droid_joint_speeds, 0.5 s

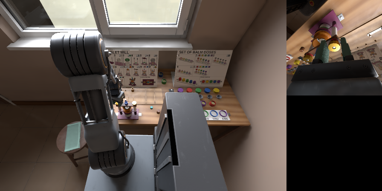R joints 81 20 134 0 25 -147, 111 -316 897, 0 0 -100, 92 -39 0, 33. Torso joints 529. Base. Head -89 54. Camera -58 94 1547, 1 -58 -81, -100 -2 0

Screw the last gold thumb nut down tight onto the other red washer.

[0.00, 0.00, 0.00, -0.01, 0.00, -0.43, 0.82, 0.000, 0.000, 0.000, 0.000, 0.00, 0.00]
